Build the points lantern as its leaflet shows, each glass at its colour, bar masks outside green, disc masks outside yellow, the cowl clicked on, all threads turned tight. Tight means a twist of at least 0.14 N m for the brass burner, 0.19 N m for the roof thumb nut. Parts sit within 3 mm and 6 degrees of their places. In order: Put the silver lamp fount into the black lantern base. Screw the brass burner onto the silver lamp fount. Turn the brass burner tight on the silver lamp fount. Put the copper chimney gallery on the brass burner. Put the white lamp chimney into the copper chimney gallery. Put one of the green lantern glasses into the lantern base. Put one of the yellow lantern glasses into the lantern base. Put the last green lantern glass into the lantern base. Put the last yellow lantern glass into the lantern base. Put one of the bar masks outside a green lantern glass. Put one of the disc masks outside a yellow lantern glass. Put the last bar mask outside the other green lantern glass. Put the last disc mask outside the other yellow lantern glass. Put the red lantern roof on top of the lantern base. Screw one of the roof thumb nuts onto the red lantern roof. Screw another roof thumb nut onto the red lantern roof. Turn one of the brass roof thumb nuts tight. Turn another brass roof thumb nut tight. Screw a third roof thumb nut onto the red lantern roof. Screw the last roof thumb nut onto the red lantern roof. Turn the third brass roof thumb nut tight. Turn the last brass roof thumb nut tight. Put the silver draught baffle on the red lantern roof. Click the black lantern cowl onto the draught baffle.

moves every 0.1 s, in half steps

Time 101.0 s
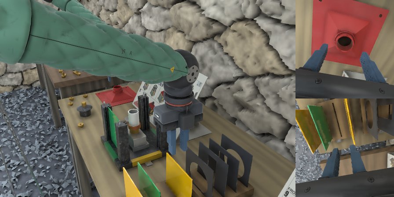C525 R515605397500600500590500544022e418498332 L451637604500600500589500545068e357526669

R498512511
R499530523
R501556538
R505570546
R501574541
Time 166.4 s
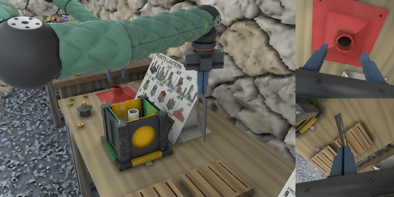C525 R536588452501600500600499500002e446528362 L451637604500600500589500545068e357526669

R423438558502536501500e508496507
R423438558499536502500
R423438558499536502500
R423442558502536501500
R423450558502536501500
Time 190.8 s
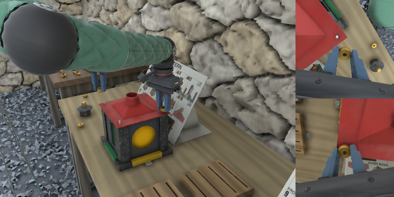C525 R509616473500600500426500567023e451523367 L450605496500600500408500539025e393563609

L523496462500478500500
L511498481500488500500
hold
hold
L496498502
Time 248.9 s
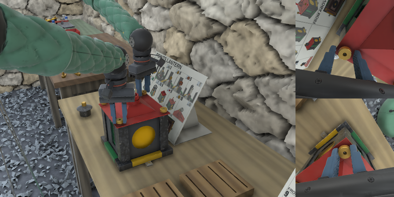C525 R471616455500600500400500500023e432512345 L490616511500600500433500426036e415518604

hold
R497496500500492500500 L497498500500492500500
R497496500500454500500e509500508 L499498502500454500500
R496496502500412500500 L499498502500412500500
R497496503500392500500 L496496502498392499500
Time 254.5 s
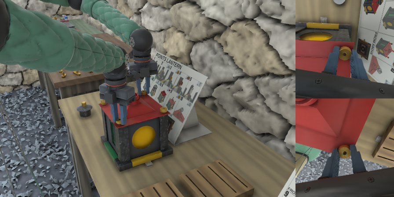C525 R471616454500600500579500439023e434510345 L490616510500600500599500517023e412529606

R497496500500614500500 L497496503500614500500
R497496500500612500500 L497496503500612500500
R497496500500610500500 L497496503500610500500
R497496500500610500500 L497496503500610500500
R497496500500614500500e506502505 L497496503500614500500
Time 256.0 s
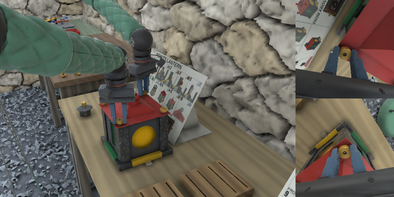C525 R471616455500600500400500500023e432512345 L490616511500600500432500426023e415518604

hold
hold
R497494500500500500513 L497496500500498500513
hold
hold
hold
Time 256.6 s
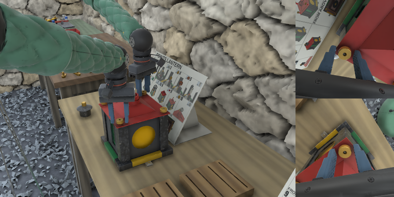C525 R471616454500600500400500500036e432512344 L490616511500600500433500426036e415518604

R497498500500492500500 L499496502500494500500
R497498500500454500500e511500509 L499496502500454500500
R496498502500412500500 L496496502500412500500
R497496503500390500500 L496498502500392500500
R496496502500388500500 L497496500500390500500
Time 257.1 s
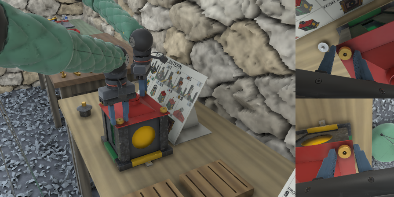C525 R471616455500600500420500440036e433511345 L490616511499600500490500400036e415520605

R497496500500388500500 L497496500500388500500
R497496500500388500500 L497496500500388500500
R497498500500388500500e512498511 L497496500501388498500
R499498502500388500500 L497496500501388498500
R499496502500388500500 L496498502500388500500
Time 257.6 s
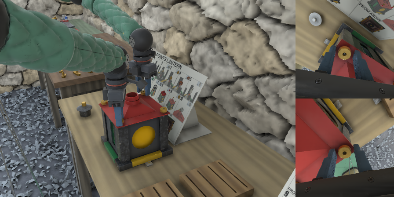C525 R471616455500600500511500401036e434510345 L490616510500600500580500440036e413523605

R497496500500388500500 L496498502498386499500
R497496500500388500500 L499496502498386499500
R496496502500388500500 L497496500500388500500e496532486
R496498502500388500500 L496498502500390500500
R497498500500386500500e511498509 L497496500500386500500
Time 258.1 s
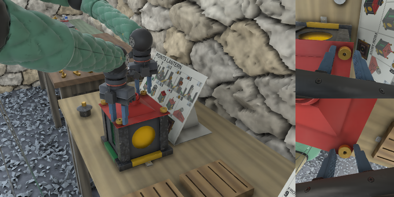C525 R471616454500600500591500458036e434510345 L490616511500600500592500539036e411529606

R497496500500388500500 L497498500500386500500
R499496502500386500500 L497496500500386500500
R497498500500388500500 L496498502500388500500
R497496500500386500500 L497496500500386500500
R497496500501388498500 L497496500502388501500e493538481
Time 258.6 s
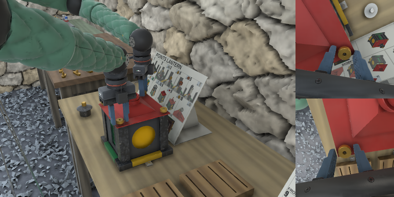C525 R471616454500600500582500557036e434509346 L491616511500600500513500599036e409536606

R497496500501386498500e509496508 L497496500500386500500
R497496500500386500500 L496500502501388498500
R497496503500386500500 L497496500501388498500
R496498502500388500500 L497498500500388500500
R497496500500386500500 L497496500500386500500
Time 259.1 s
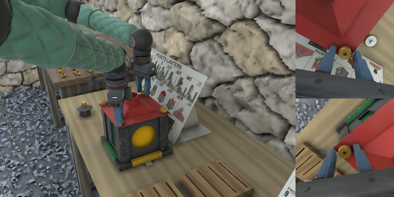C525 R471616454500600500492500600036e435508346 L490616511500600500421500561036e406545605

R497496500500388500500 L496498502500386500500
R497496500500394500500e511498509 L497496500500394500500
R496498502500420500500 L497498500500420500500
R497496503500454500500 L497496500500454500500
R497498500500480500500 L496498502500482500500
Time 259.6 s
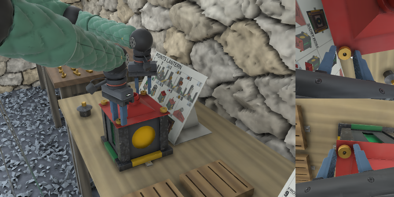C525 R471616455500600500431500572036e436507346 L490616511500600500400500497036e402553603

L497496500500494500500
hold
R496496502500502500464 L497496500500500500464
hold
hold
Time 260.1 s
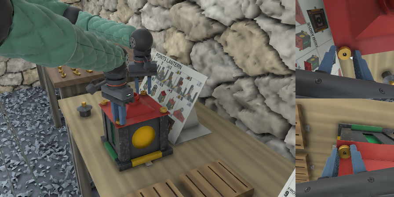C525 R471616454499600500429500570023e435507346 L490616511499600500400499495026e402553602

hold
hold
hold
R499496502501508498500 L497496500500508500500
R499496502501546498500 L497496500500546500500
R499496502500586500500 L497496500500588500500
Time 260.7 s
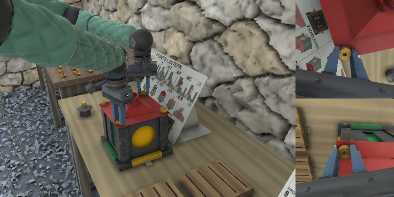C525 R471616454500600500440500580023e435507346 L490616511500600500400500509023e403551603

R499496502498606499500 L497496500500608500500
R499496502498614499500e508504507 L496496502500614500500
R499496502498614499500 L496496502498614499500
R499496502498612499500 L496496502498614499500
R497496500498612499500 L496496502500614500500
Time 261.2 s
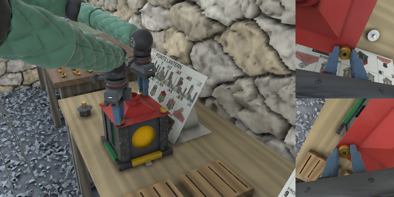C525 R471616455500600500535500594023e435508346 L490616511500600500455500589023e407542605

R497496500498614499500 L497496500500614500500
R498496499498612499500 L497496500498610499500
R497496500498614499500e508504507 L496496502498612499500
R497496500498614499500 L496496502500614500500
R497496500499612502500 L496496502500614500500
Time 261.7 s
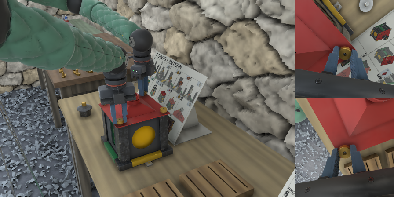C525 R471616455500600500599500517023e434508345 L490616511500600500554500584023e410533606

R497496500499612502500 L496496502500612500500
R497496500499612502500 L496494502500612500500
R497496500499614502500 L496494502500614500500
R497496500500614500500e506504505 L496494502500614500500
R497496500500614500500 L496494502500614500500
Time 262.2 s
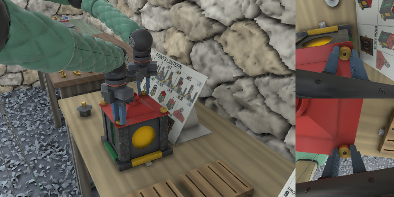C525 R471616455500600500566500425023e434510345 L490616510500600500600500497023e412527605

R497496500500614500500 L497494503500614500500
R497496500500614500500 L497494503500614500500
R497496500500614500500 L497494503500614500500
R497496500500614500500 L497494503500614500500
R497496500500612500500e508502507 L497494503500612500500
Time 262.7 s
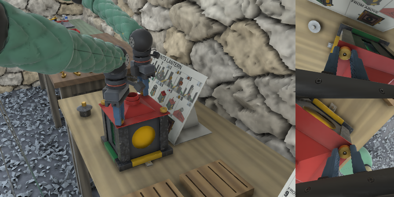C525 R471616454500600500468500405023e433511345 L490617511500600500547500412023e414522605

R497496500500612500500 L497494500500614500500
R496496502500614500500 L499494502500614500500
R496496502500612500500 L497494500500612500500
R496496502500608500500 L497494500500608500500
R496496502500578500500 L497494500500578500500
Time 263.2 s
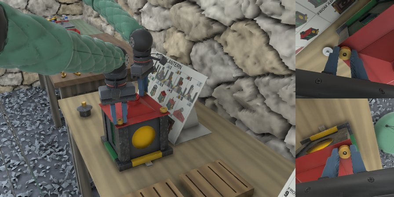C525 R471616454500600500403500478023e433512345 L490617511500600500450500414023e415518604

R496496502500546500500 L497494500500546500500
R496496502500520500500 L497494500500522500500
hold
R496496502500502500500
hold
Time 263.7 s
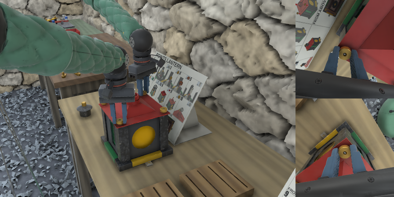C525 R471616454500600500400500499023e433512345 L490617511500600500432500427023e415517604

hold
R497496500500498500513 L497494500500498500513
hold
L497494500500500500500
hold
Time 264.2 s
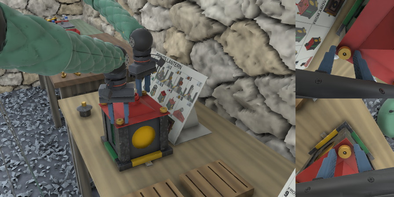C525 R471616454500600500400500499036e432512344 L490616510500600500432500426036e415517604

R499496502500492500500 L497498503500492500500
R497496503500454500500 L497498503500454500500
R497496503500412500500 L497498503500412500500
R497498500500390500500e512498511 L497498500500390500500
R497496500500388500500 L497496500500388500500
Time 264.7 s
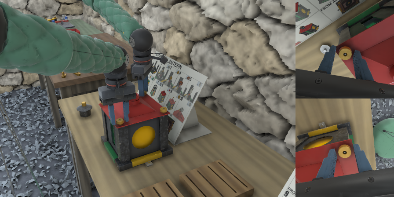C525 R471616455500600500414500448036e433511345 L490616511500600500479500402036e415519604

R497496500500388500500 L497494500500388500500
R496498499500388500500 L496496502500388500500
R497498500500388500500 L497498500500388500500
R497496500500388500500 L497496500500388500500
R497496503500386500500e511500509 L497496500501386498500
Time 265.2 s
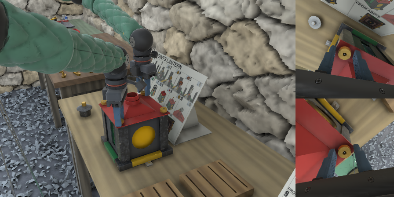C525 R471616454500600500501500400036e433511345 L490616511500600499574500432036e413523605

R496496502500388500500 L496498502501388498500
R499496502500386500500 L497496500500386500500e495534488
R497498500500388500500 L497496500498388499500
R497496500500388500500 L496498502500388500500
R497496500500386500500e509500508 L497496503500386500500
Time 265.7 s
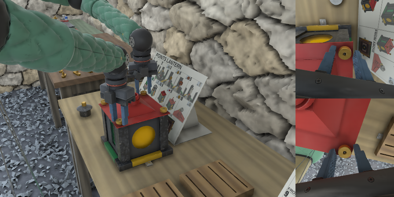C525 R471616454500600500587500450036e434510345 L490616511500600500596500529036e411529606

R497496500500388500500 L497498500500388500500
R497496500500388500500 L497498500500388500500
R496498502500388500500 L497496500500388500500
R496498502501386498500e509498508 L496496502500386500500
R497496500501386498500 L497496500501386498500
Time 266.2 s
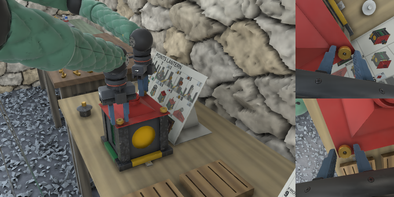C525 R471616455500600500587500549036e434509346 L490616511500600500524501597036e409536606

R497496500498388499500 L497498500501388498500
R497496500500386500500 L496498499500386500500
R499496502500388500500 L497496500500388500500
R499496502500386500500e512498511 L497498500500386500500
R496498502500388500500 L497496500500390500500
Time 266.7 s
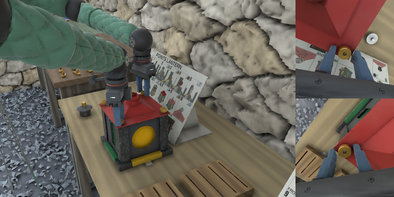C525 R471616454500600500502500600036e435508346 L490616511500600500428500570036e406544605

R497496500500388500500 L496498502500388500500
R497496500500394500500 L497496500500394500500
R496496502500422500500 L497498500500422500500
R496498502500456500500 L497496500500456500500
R499498502500480500500 L497496500500480500500
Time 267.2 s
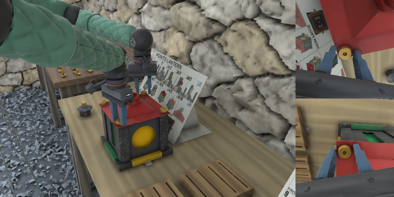C525 R471616454500600500430500572036e435507346 L490616511500600500400500498036e403551603

hold
hold
R497496500500502500464 L496496502500502500464
hold
hold
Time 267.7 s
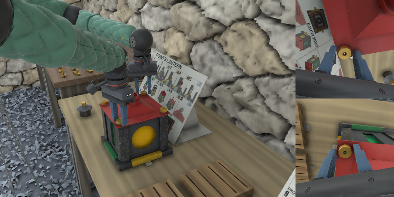C525 R471616454500600500429500570032e435507346 L490616511500600500400500496032e403552603

R496496502
L497498500
hold
R497496500501506498500 L497498500500506500500
R497496500501544498500 L497498500500544500500
R497496500498584499500 L497498500500584500500
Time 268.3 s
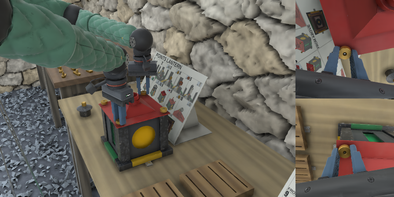C525 R471616455500600500438500578023e435507346 L490616511500600500400500508023e404550603

R497496500498606499500e508504507 L497498500500606500500
R497496500500608500500 L497498500500608500500
R497496500498608499500 L496498502500608500500
R497496500498610499500 L497498500500610500500
R497496500500610500500 L496498502500610500500
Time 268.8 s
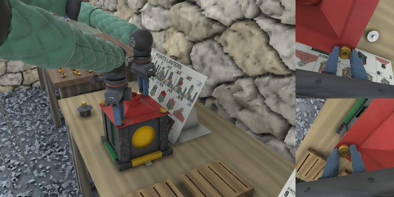C525 R471616455500600500531500595023e435508346 L491616511500600500452500587023e407541605

R497496500500608500500e506502505 L496498502498608499500
R497496500500608500500 L496498502498608499500
R497496500500608500500 L496496502500610500500
R497496500500608500500 L496496502500610500500
R497496500500608500500 L496496502500608500500
